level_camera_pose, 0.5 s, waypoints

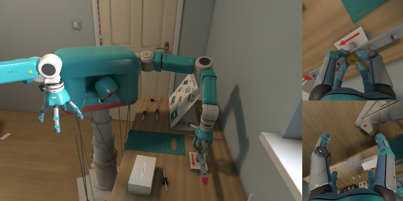R -327 448 634, 0 100 1, 98 0 20, 126, tips 0 -73 123, 72 0 123, 0 72 123, -72 0 123. L 284 675 746, 0 100 0, -14 0 99, 23, tips 0 18 123, 18 0 123, 0 -18 123, -19 0 123. Base. Camera 780, 2 49 87, 100 -5 0
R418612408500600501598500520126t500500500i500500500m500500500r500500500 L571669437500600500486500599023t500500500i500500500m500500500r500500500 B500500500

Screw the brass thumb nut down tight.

R418612409500600501598500520126 L571669437500600501410499543030t500502500i503500500m500497500r497500500
